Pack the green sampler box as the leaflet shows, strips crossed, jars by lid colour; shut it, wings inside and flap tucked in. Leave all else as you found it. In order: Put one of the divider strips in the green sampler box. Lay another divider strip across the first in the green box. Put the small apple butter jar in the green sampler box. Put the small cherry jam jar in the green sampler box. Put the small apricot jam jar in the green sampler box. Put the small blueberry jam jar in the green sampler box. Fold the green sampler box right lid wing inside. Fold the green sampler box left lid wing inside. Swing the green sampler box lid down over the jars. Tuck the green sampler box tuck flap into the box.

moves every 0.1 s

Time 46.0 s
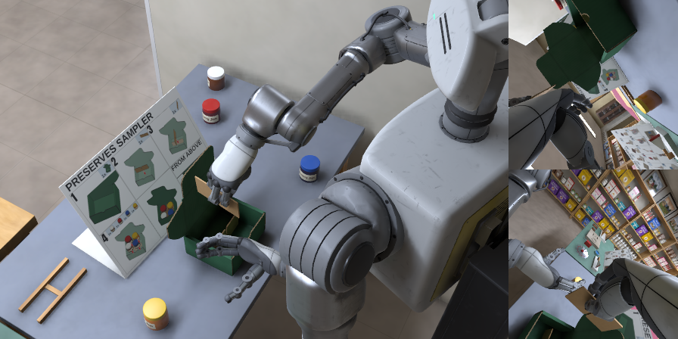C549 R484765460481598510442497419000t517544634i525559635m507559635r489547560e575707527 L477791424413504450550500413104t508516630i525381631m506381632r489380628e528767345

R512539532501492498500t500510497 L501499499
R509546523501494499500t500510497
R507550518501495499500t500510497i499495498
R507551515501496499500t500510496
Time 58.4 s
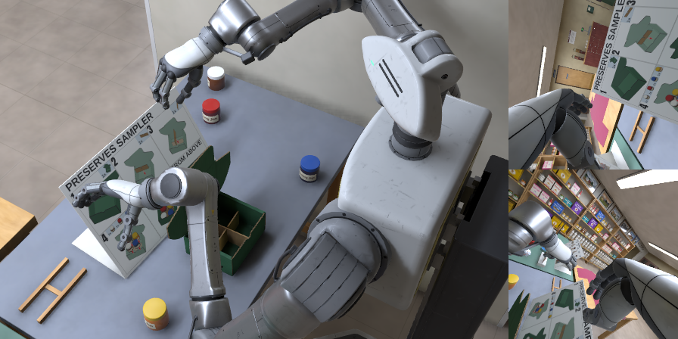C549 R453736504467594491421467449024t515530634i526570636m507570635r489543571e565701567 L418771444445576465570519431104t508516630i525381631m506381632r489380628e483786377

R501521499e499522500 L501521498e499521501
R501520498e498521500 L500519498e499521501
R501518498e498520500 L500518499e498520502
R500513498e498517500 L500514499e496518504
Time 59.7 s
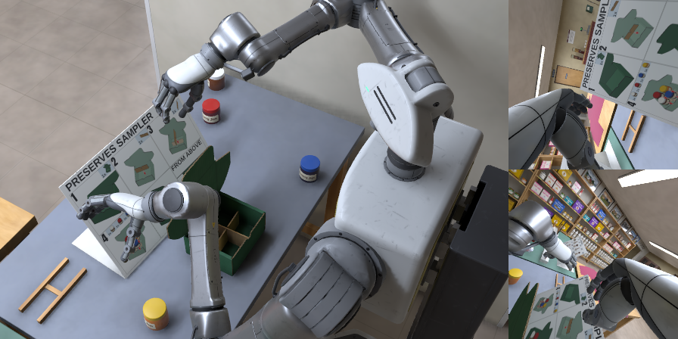C549 R453745504467594491421467449030t514525635i525578637m506564630r489543571e565712567 L418781444445576465570519431104t508516630i525381631m506381632r489380628e482798378

Rt495467500i496534500m499478460
Rt495469497i493528496m500488458
Ri493515496m501496475
Rm501499490
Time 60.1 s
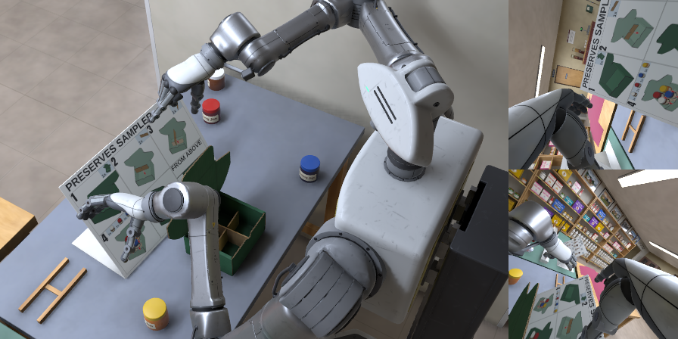C549 R453745504467594491421467449072t509491633i517611635m506546585r489543571e565712567 L418781444445576465570519431104t508516630i525381631m506381632r489380628e482798378

Rm501501495
hold
hold
Rm500500499
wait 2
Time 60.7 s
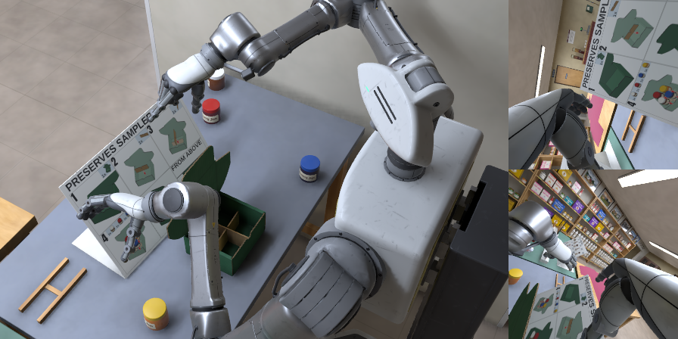C549 R453745504467594491421467449074t509490633i516612634m507547580r489543571e565712567 L418781444445576465570519431104t508516630i525381631m506381632r489380628e482798378

R496498509499503500500t501504501i500494502
R490498520498506500500t501508501i500490501
R483497532497508501500t502510501i500488501
R478496540496511501500t502510500i500490500
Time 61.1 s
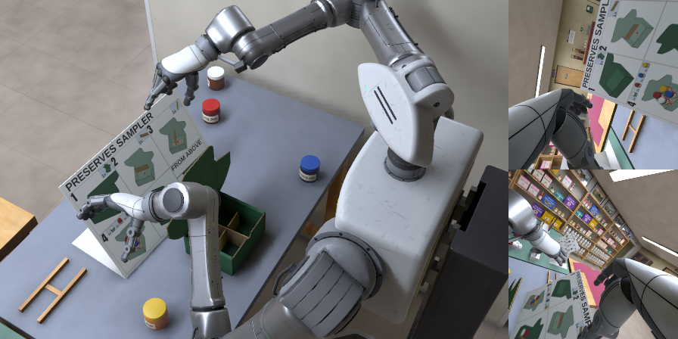C549 R447745514466594490416465457058t510500634i516600636m507547580r489543571e565712567 L418781444445576465570519431104t508516630i525381631m506381632r489380628e482798378

R476496544496512501500t502509500i500497500
R476496545496513501500t500503500i500496500
R476495546496513501500t501503500
R476495546496513501500t500503500i500497500
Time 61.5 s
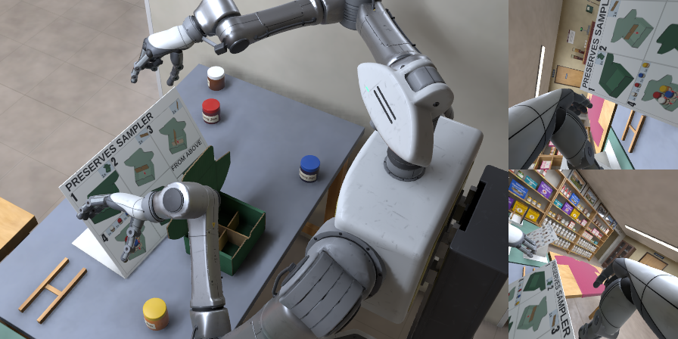C549 R436743534464593490410463476049t511506634i516595636m507547580r489543571e563713566 L418781444445576465570519431104t508516630i525381631m506381632r489380628e482798378

R476496546496514501500t500503500
R478498546495515501500t500507500i500493500m500500497r500500498e487506496
R485502544495517502500t500501500i500499500m499500500r500500501e491508498 Le500500501
R492507539495518502500t500503500i500497500m500500501r499500500
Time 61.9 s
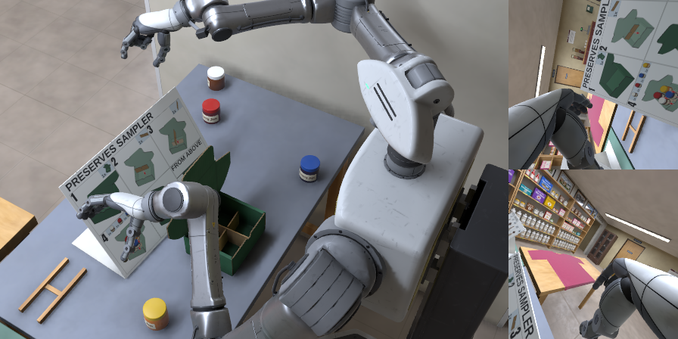C549 R428744553461592491408461499043t512510634i516591636m506547579r489543571e559715565 L418781444445576465570519431104t508516630i525381631m506381632r489380628e482797378

R499512535494518501500t500497500i500503500r500500501
R502511531494518501500
R506514526495518502500
R509516523495518502500
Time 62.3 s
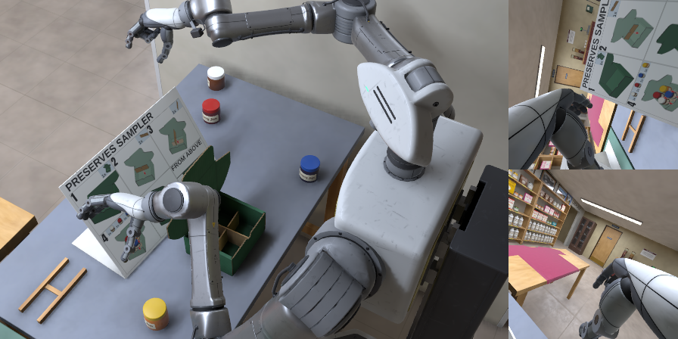C549 R429749566457590493412460526046t512508634i516593636m507547580r489543571e561723565 L418781444445576465570519431104t508516630i525381631m506381632r489380628e482798378

R511517522494518501500
R511518521494518501500
R512518520494518501500
R512518520494518501500
